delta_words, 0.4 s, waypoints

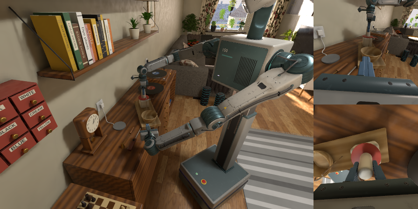R -124 650 1189, 0 100 -3, -13 3 99, 35. L -67 672 759, -17 11 98, 99 0 17, 0. Camera 817, 0 55 84, 100 1 0

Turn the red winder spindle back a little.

R right 2 down 2 away 14 tipaway 1 cw 1 close 35 L away 1 tipaway 0 open 1
